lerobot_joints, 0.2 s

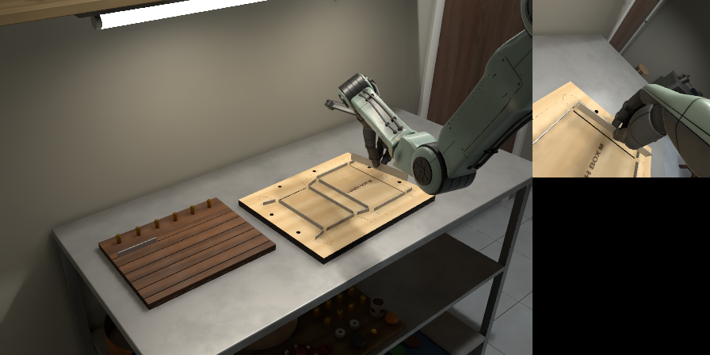R joints 13 24 78 -36 -92 65, 620 -238 77, -9 0 -100, 12 -99 -1, 0, tips 19 47 148, 31 64 149, 8 64 150, -13 52 67. Torso joints 737. Camera -299 771 798, 71 -49 -50, -57 -82 -1
{"j1.pos": 12.6, "j2.pos": 23.7, "j3.pos": 78.2, "j4.pos": -35.8, "j5.pos": -92.2, "j6.pos": 64.5, "grip.pos": 0, "thumb_x.pos": 19.3, "thumb_y.pos": 47.0, "thumb_z.pos": 148.3, "index_x.pos": 30.9, "index_y.pos": 63.7, "index_z.pos": 149.4, "middle_x.pos": 8.0, "middle_y.pos": 63.6, "middle_z.pos": 149.6, "ring_x.pos": -13.4, "ring_y.pos": 51.6, "ring_z.pos": 67.5, "t1.pos": 737.4}

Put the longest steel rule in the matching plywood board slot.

{"j1.pos": 12.8, "j2.pos": 23.7, "j3.pos": 76.8, "j4.pos": -36.0, "j5.pos": -90.9, "j6.pos": 65.9, "grip.pos": 0, "thumb_x.pos": 20.3, "thumb_y.pos": 56.4, "thumb_z.pos": 145.3, "index_x.pos": 29.6, "index_y.pos": 59.4, "index_z.pos": 148.0, "middle_x.pos": 7.8, "middle_y.pos": 59.1, "middle_z.pos": 147.4, "ring_x.pos": -13.4, "ring_y.pos": 51.6, "ring_z.pos": 67.4, "t1.pos": 737.5}
